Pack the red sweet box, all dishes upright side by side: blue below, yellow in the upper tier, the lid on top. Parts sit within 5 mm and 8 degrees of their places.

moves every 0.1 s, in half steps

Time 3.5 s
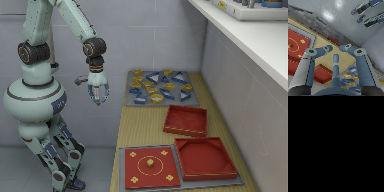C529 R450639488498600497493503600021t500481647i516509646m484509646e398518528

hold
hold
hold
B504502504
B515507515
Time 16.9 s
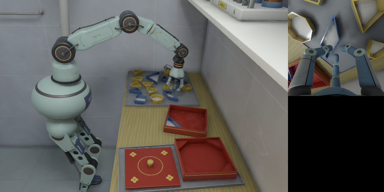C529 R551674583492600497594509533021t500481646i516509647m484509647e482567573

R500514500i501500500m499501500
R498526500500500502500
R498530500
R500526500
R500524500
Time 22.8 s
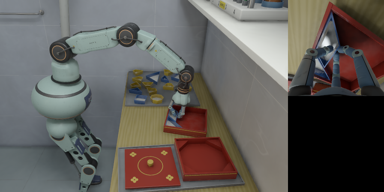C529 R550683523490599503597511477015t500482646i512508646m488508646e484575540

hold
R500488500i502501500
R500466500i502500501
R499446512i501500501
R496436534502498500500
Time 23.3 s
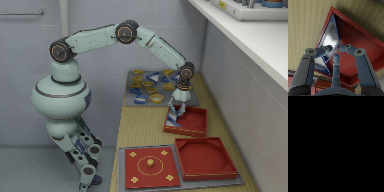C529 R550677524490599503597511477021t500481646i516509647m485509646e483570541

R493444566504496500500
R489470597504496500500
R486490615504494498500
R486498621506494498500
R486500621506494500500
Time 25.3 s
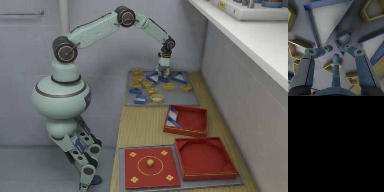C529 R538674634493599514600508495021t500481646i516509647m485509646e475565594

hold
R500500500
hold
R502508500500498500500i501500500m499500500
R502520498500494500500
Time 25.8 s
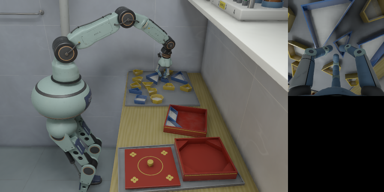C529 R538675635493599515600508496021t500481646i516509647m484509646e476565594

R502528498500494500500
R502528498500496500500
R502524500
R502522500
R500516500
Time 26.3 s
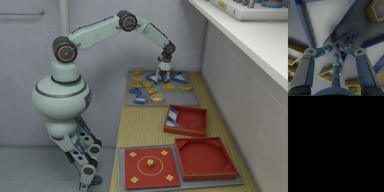C529 R538682634492599515600508499022t500481646i517509647m484509646e478571595

hold
R500502500
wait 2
Rt500504500i495498500m504498500
hold
Rt500504500i495497499m504498500
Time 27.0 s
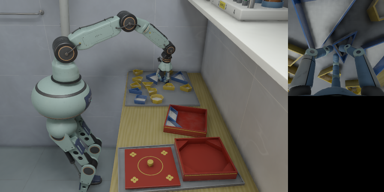C529 R538683634493599515600508499016t500484646i514508647m486508647e478571595

Rt500504500i495497499m504498500
Rt500504500i495497500m504498500
Rt500504500m504497500
Rt500504500i500500501m504497500
Rt500505500i501500499m501500500
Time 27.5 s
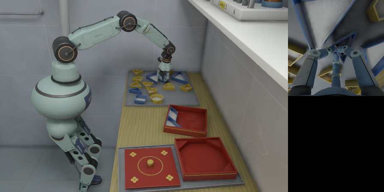C529 R538683634493599515600508499006t500489647i510506647m490505647e478571595

Rt500505500m500501500
Rt500502499i498499499m502500499
Rt500507495i486492493m512493493
Rt500514490i476486484m522487485
Rt500515491
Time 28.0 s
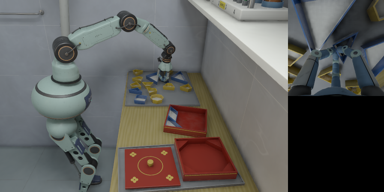C529 R538683634493599515600508499000t500493645i509505646m494503645e478571595

Ri479488485m519491487
R500486500t500514492i480488486m519490487
R500464500
R501446484500506500500
R506444458500518500500
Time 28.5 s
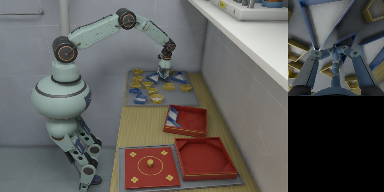C529 R538676633493599515600508497000t500493645i508505646m494502645e476566593

R514456423500532500500t500516490i477487483m521489484
R520478391500544500500t500518488i475485480m524488481
R524494375500552500500t500517489i476486482m522488483
R525500371500556500500t500514492i480488486m519491487
R525500371500556498500t500515491i479488485m520490485
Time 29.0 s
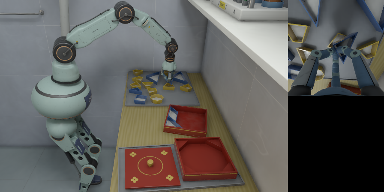C529 R544670605500599517590507457000t500493645i508505646m494502645e476556578

R525502371498554498500t500514492i480488486m519490487
R525500369498554500500
R523500371500554500500t500516490i477487483m521489484
R523500371500556498500t500514492i480488486m519491487
R523502371498556498500
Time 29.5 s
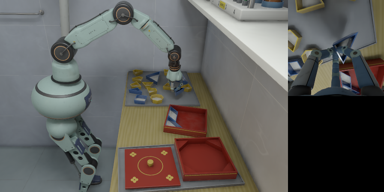C529 R551670569509599514556507417000t500493645i508505646m494502645e477554560

R523502371498556498500t500515491i478487485m520490485
R525500371500556498500t500514492i480488486m519491487
R525500371500554498500t500516490i477487483m521489484
R525500371500554498500t500515491i478488485m520490486
R525502371498556500500t500517489i476486482m522488483
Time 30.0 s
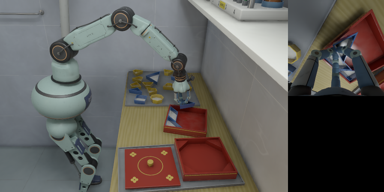C529 R557671534516598508507507400000t500493645i508505646m494502645e478558544

R523500371498556500500t500519488i474485479m525487480
R524500377500554498500t500517489i476486482m522488483
R522500383500550498500t500519488i474485479m525487480
R519502401498542498500t500520487i473484478m526487479
R513500433498528498500
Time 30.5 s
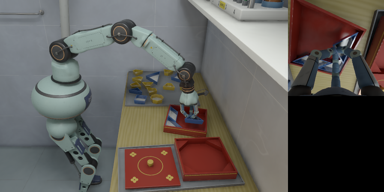C529 R563671501518598499460507408000t500493645i508505646m494502645e480570530

R508500462498516498500
R503500486498508500500
hold
hold
hold
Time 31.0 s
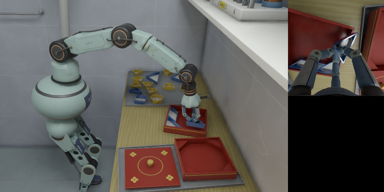C529 R564671496518598497453506412000t500493645i508505646m494502645e480573528

hold
R500510500500494502500
R500522500500490504500
R502530498
R502530500t500518489i475486481m523488482
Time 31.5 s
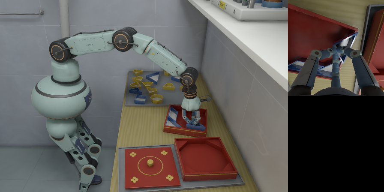C529 R565676496516599498457505410000t500493645i508505646m494502645e481577528

R500530500t500514492i480488486m518491487
R500528500
R500526500
R500524500
R500514500
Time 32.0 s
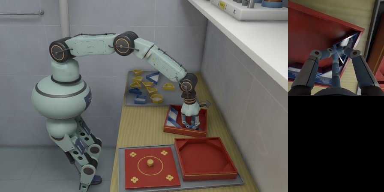C529 R564683496516599498457505410000t500493645i508505646m494502645e482582527

hold
hold
Rt500507496i489494494m510495494
Rt500501500i499500500m501500500
Rt500498500i502501500m498501500
Rt500496500i503502500m497502500
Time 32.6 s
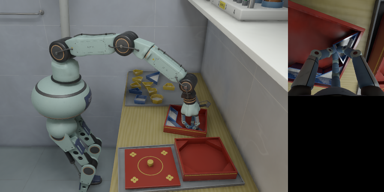C529 R564683496516599498457505410003t500491646i510506647m492503646e482582527

Rt500493500i505503499m494504500
Rt500492500i505503499m494505500
Ri503502500m495504501
Rt500498501
R500488500
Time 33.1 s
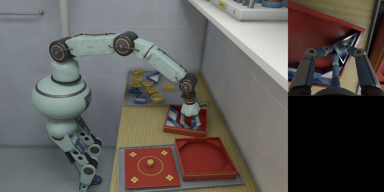C529 R564683496516599498457505410017t500483646i515509646m486507646e482582527

R500466500
R499446512m500501500
R496434536500498500500
R495446568500494502500
R493472598500494502500
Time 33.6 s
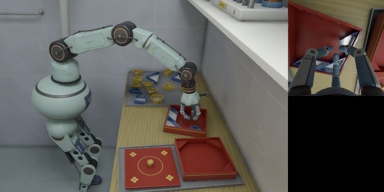C529 R564671501517599498458505409018t500483647i515509647m486508646e480570532

R492492619502494500500
R492498625502492500500
R492498625502490500500
R492500623500492500500
R490500625502492502500
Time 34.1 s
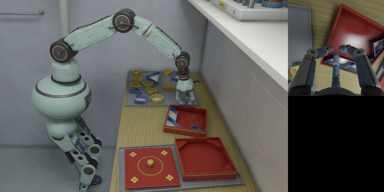C529 R562669537517599500465505406018t500483647i515509647m486508646e479559548

R492500627502492502500
R492500625502492500500
R492500623502492500500
R492500623502492500500
R492500625502492500500
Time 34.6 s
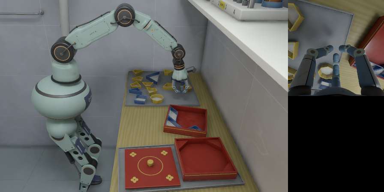C529 R560669571516599502473506404018t500483647i515509647m486508646e478556565

R492500625502492500500
R490500623502492500500
R490500625502492500500
R492498625502492500500
R492500625502492500500
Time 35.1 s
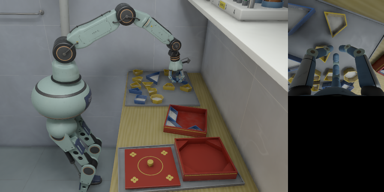C529 R558669605516599504480507402018t500483647i515509647m486508646e477559581

R492500623502492500500
R492500621500492500500
R492504619500492500500
R493510606502494500500
R495518594502496500500
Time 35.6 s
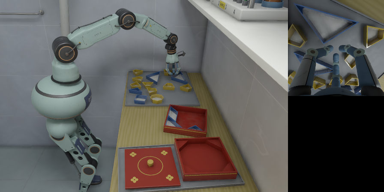C529 R556670637516599505487507401018t500483647i515509647m486508646e476570598

R496522576
R495522556502498500500
R498514532
R499506512
hold
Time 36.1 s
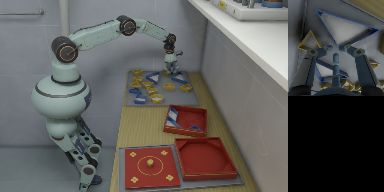C529 R555674650515599506488508401018t500483647i515509647m486508646e475579605

hold
R506516500t500498499i502501500m498501500
R508528500498498500500
R506532500t500498500
R504528500
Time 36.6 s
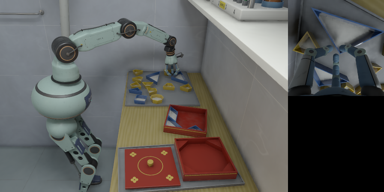C529 R556679650515599505489507401021t500482646i516510647m484509646e476584605

R502526500
R500522500
R500512500
hold
hold
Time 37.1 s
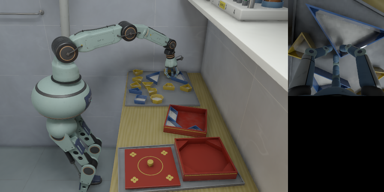C529 R556683650515599505489507401022t500481647i517510647m484509647e477588605

hold
Rt500506500i496497500m504498500
hold
Rt500506500i496497500m504497500
Rt500506500i495497500m504497500
Rt500506500i495498500m504497500
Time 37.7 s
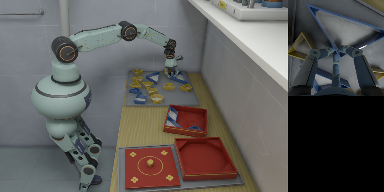C529 R556683650515599505489507401009t500489647i511506647m489506647e477588605

Rt500506500i495498500m505498500
Rt500506500i499500500m505498500
Rt500505499m505497500
Rt500503498i497498498m502499499
Rt500511494i486491492m511493492
Rt500519488i476485483m521487483
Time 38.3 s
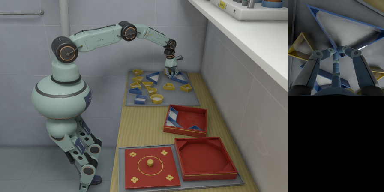C529 R556683650515599505489507401000t500494647i509506647m494504646e477588605

Rt500524484i470482476m527484477
R500486500
R500464500
R500446492500498500500
R499438476500494498500
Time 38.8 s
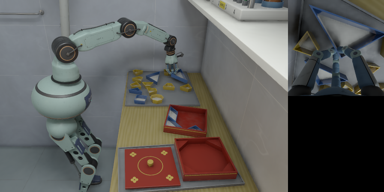C529 R556675649516599506490507401000t500495646i508506647m494503646e476583605

R501446446500486498500
R501470410500476498500
R502490384500470496500
R504498374500468496500
R503500370498468496500
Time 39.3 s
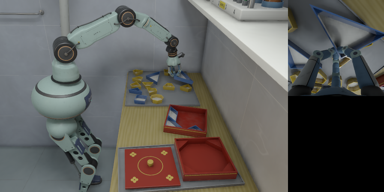C529 R556670621517598510515508401000t500495646i508506647m494503646e476563590

R501502372498468496500
R501502372500466496500
R503502372500466496500
R504502374498466494500
R501502372498466494500
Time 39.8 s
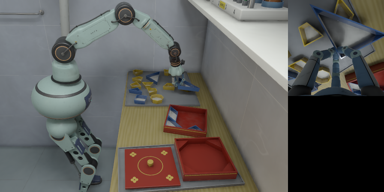C529 R557670587517597515545506411000t500495646i508506647m494503646e477556571

R501502372498466496500
R503502372500466496500
R504502374500466496500
R504502374498466496500
R501502372498466494500
